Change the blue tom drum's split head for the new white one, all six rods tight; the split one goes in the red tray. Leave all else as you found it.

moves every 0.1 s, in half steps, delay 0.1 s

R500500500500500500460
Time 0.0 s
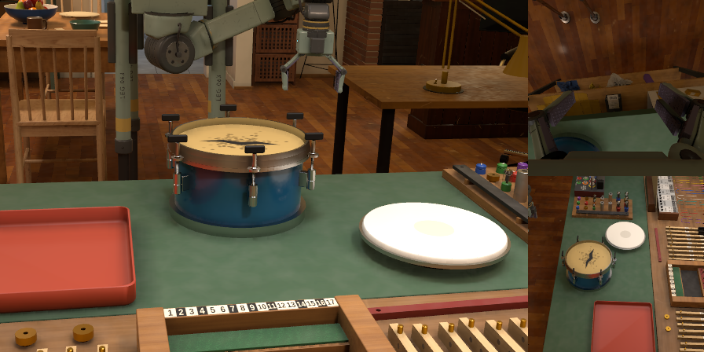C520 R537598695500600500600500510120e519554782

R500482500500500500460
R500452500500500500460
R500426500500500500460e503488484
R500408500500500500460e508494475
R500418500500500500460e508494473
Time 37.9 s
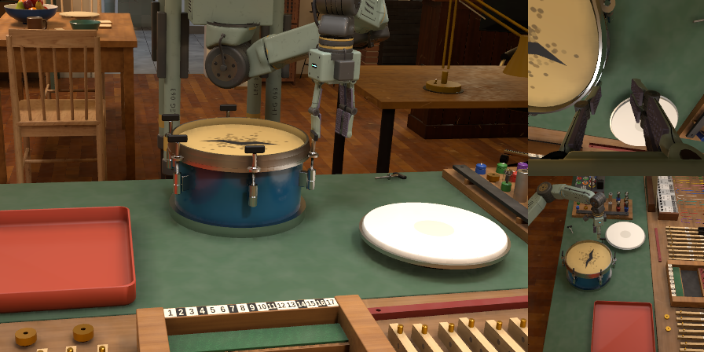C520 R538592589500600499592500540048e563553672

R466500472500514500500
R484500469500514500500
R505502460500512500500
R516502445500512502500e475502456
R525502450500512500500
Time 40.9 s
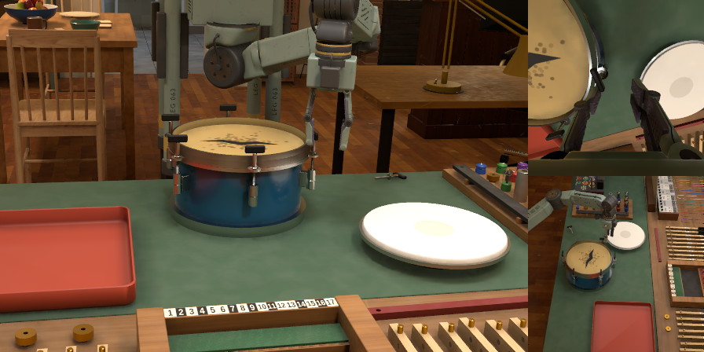C520 R539592573500600500599500485049e556557658

R529500516
R514500535e520494535
R508500556e530494552
R498498554e525496546
R482498531
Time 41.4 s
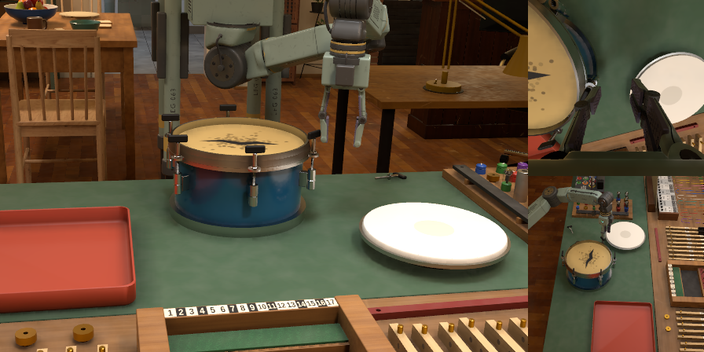C520 R544592582500600499599500486048e562557667

R467500512
R454502503
R450502501
R458500501
R472498496500508500500
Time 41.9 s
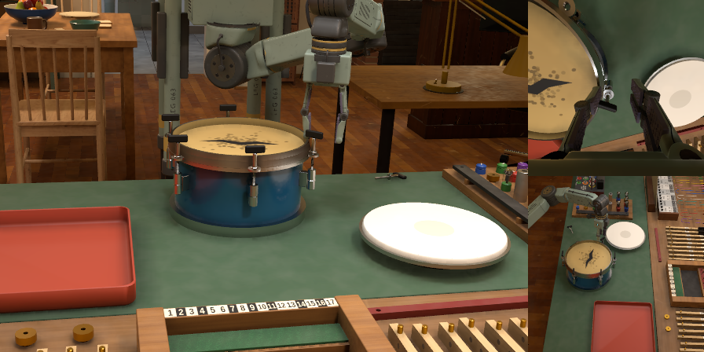C520 R534592584501600500599499485048e561557666

R485496487500524500500e491498485
R491496481500540502500e489500479
R492494476500550502500e486502475
R493494478500546500500
R495494482500534498500
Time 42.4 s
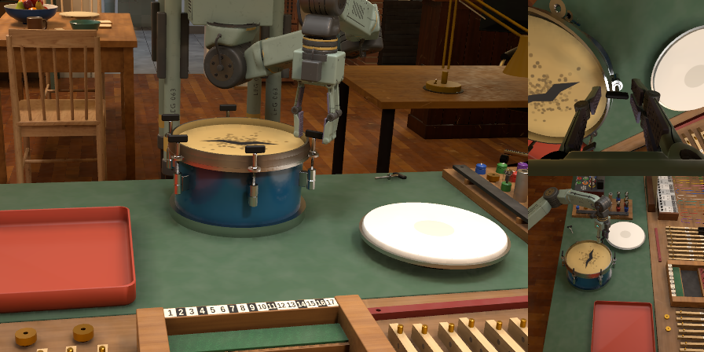C520 R531591580500600500589500454048e559557661

R497498488500522500500
R500500496500510500500
R500500500
hold
hold
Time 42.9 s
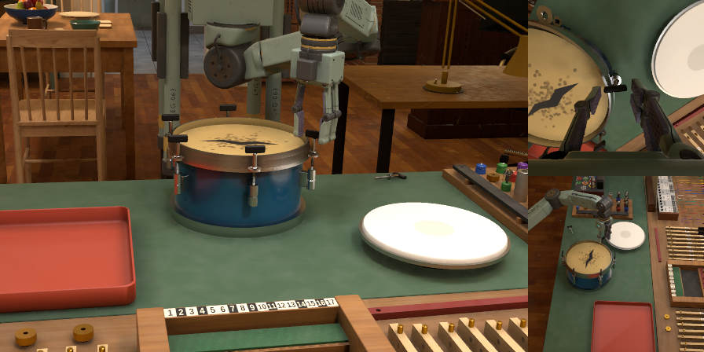C520 R530590578500600500583500445048e558557659

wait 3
R500500502500486500500
R500500502500476500483
R500500502500482500500
R500500500
hold
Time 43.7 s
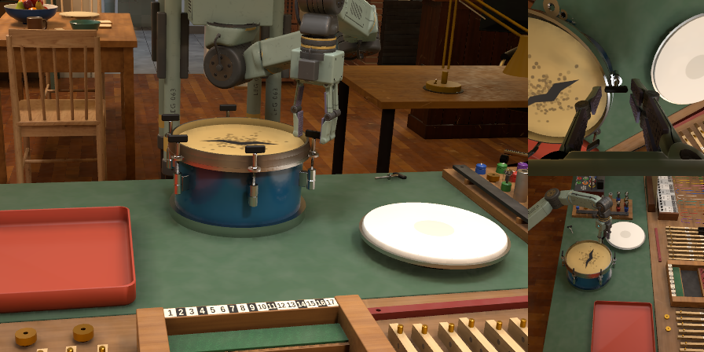C520 R530590578500600500589500455041e558557660

hold
hold
R500500500500492500500
R502500500500456500496e498488506
R504500500500414500500
